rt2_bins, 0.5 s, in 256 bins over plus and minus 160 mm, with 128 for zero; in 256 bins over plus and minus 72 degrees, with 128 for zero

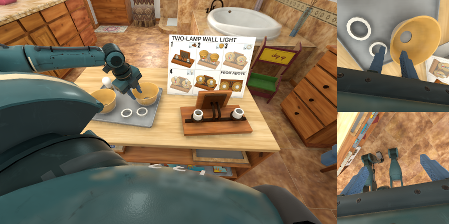R 340 -181 284, 0 0 -100, 0 -100 0, 110. L 374 453 103, 26 0 -97, 97 -1 26, 32. Base. Head 38 49. Camera 91 48 516, 52 40 -75, 61 -79 0

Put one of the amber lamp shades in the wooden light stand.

0 128 128 128 128 128 128 0 126 136 121 128 128 127 181 128 128 128 128 128
